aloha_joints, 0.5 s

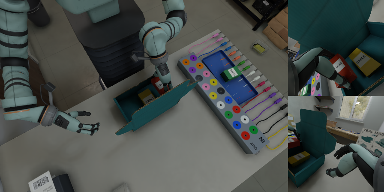R joints 9 36 5 113 94 -80 33, 438 -238 160, 0 60 -80, 96 24 17, 44, tips 13 11 104, 17 67 105, 3 67 105. L joints 30 12 -38 115 46 -131 97, 426 54 114, 0 0 -100, -100 -6 0, 81, tips 13 11 103, 17 -86 105, 3 -83 105. Torso joints 344. Base. Camera 621 -132 697, -30 16 -94, 48 88 0
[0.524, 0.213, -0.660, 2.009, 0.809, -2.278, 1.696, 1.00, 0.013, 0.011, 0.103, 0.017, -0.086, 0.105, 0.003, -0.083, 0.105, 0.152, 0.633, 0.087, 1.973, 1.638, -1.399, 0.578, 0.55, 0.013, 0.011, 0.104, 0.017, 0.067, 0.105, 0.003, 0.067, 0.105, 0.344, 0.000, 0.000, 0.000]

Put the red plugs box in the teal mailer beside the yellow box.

[0.509, 0.310, -0.809, 1.876, 0.647, -1.952, 1.662, 0.84, 0.013, -0.001, 0.106, 0.017, -0.083, 0.106, 0.004, -0.076, 0.105, 0.151, 0.633, 0.087, 1.973, 1.638, -1.399, 0.577, 0.55, 0.013, 0.010, 0.104, 0.017, 0.067, 0.105, 0.003, 0.067, 0.105, 0.344, 0.000, 0.000, 0.000]
